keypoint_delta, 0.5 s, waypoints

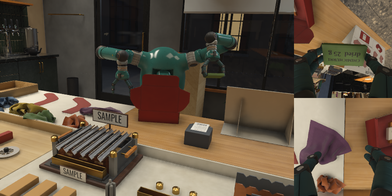R -146 380 1494, 0 100 1, 94 0 -33, 110, tips 0 -64 146, 12 63 147, -12 63 147. L 411 228 1427, 6 90 -42, 99 0 14, 99, tips 0 61 146, 12 -55 146, -12 -55 146. Base. Camera 530, 1 26 96, 100 -4 0

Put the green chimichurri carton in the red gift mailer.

R500500500496500502505499499t500500500i500500500m500500500 L333596489475517539503520569t500485502i500512500m500512500 B500500500
